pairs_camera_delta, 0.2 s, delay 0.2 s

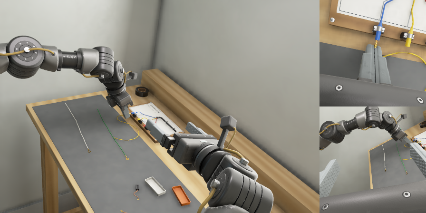R 28 47 799, -52 -44 73, 79 8 61, 110. L -128 30 1311, 19 71 68, 55 50 -68, 0. Camera 738, 14 -85 -51

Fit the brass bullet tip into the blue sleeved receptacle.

R: position x=+2 y=+1 z=+2 rotation rx=-0.1 ry=-0.1 rz=+0.1 | L: position x=+7 y=-1 z=+6 rotation rx=+0.5 ry=+0.5 rz=-0.7 grip=+1
